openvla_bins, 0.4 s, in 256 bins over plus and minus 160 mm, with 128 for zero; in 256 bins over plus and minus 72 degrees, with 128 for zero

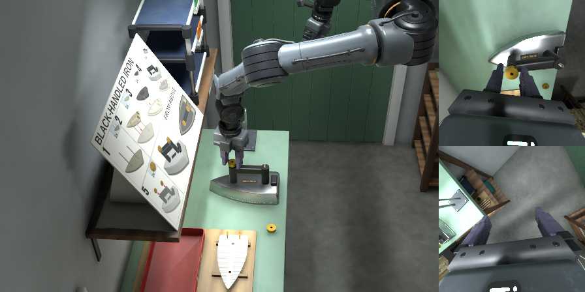R 316 -349 2122, -21 71 67, 55 -47 69, 94. L 40 48 1836, 6 75 66, 91 24 -35, 36. Base. Camera 2178, -6 -75 -66

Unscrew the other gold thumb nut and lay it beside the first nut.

128 128 128 128 128 128 255 128 128 128 129 146 144 0 128 128 128
